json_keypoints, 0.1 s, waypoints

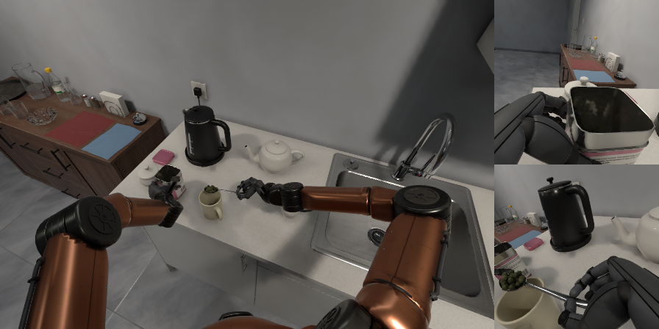R 539 -185 110, 25 83 -50, 91 -38 -17, 0, tips 15 27 90, 16 43 92, 6 37 57, -9 35 51. L 699 34 69, 68 -47 -57, -57 -82 1, 68, tips 12 6 104, 18 -75 106, 3 -75 106, -11 -72 102. Camera 56 -30 778, 64 -26 -72, -37 -93 0
{"right": {"points": [508.6, -284.1, 170.3, 529.2, -181.0, 111.6, 547.9, -188.7, 108.2], "thumb": [14.6, 26.7, 90.4], "index": [15.9, 43.1, 91.9], "middle": [5.5, 36.6, 57.2], "ring": [-8.5, 34.8, 51.2]}, "left": {"points": [617.7, 91.1, 136.6, 673.7, -2.0, 69.2, 723.7, 70.7, 68.1], "thumb": [12.3, 5.8, 104.5], "index": [18.2, -74.6, 105.7], "middle": [3.4, -75.3, 105.7], "ring": [-11.2, -72.5, 102.2]}}

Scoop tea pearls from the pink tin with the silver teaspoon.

{"right": {"points": [507.5, -284.1, 170.2, 529.1, -180.9, 111.9, 547.7, -188.8, 108.5], "thumb": [14.9, 29.8, 89.1], "index": [16.9, 40.4, 89.4], "middle": [5.4, 36.6, 57.9], "ring": [-8.5, 34.8, 51.1]}, "left": {"points": [618.2, 91.2, 135.6, 678.6, 4.1, 68.3, 720.2, 64.6, 67.5], "thumb": [15.4, -38.2, 102.5], "index": [17.0, -48.7, 101.9], "middle": [3.3, -60.1, 103.6], "ring": [-10.4, -66.7, 102.1]}}
